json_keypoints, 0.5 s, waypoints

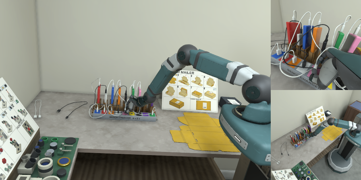R 513 -548 46, 53 -1 -85, 6 -100 5, 4, tips 19 34 107, 19 60 109, 6 45 63. Base. Camera 585 742 707, -9 -93 -37, -99 6 10
{"arm": {"points": [449.8, -546.2, 147.6, 512.8, -536.0, 45.2, 514.1, -559.7, 46.4], "thumb": [18.9, 33.9, 106.7], "index": [18.5, 59.9, 109.0], "middle": [6.4, 45.3, 62.6]}, "base": [0.0, 0.0, 0.000]}

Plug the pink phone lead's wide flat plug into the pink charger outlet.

{"arm": {"points": [449.3, -545.0, 136.5, 511.4, -536.2, 33.7, 512.7, -556.1, 34.7], "thumb": [21.5, 60.9, 87.1], "index": [24.3, 32.5, 87.8], "middle": [6.4, 45.0, 62.8]}, "base": [-0.2, 0.0, 0.000]}
